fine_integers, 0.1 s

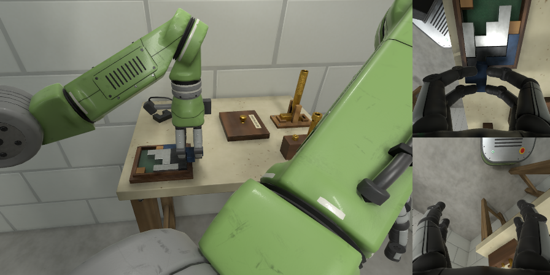R 393 -236 106, 0 0 -100, 0 100 0, 126, tips 18 -74 147, 18 74 147, -18 74 147, -18 -74 147. L 399 74 51, 0 -1 -100, 72 69 0, 13, tips 18 15 130, 18 -14 130, -18 -14 131, -18 15 131. Base. Camera 112 -220 383, 62 53 -58, 65 -76 0
39292,-23630,10644,-1,-31395,-26,12610,1842,-7382,14668,1842,7363,14674,-1842,7363,14674,-1842,-7363,14674,39883,7441,5097,12295,28817,-135,1331,1837,1506,13016,1842,-1425,13012,-1842,-1439,13051,-1842,1488,13068,0,0,0

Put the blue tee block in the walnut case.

39312,-23652,10633,0,-31398,-9,12610,1842,-7381,14668,1842,7362,14674,-1842,7362,14674,-1842,-7362,14674,36134,10960,4951,12082,29019,-15,0,1837,915,12701,1842,-426,12504,-1842,-346,12448,-1842,289,12455,1,-5,-2
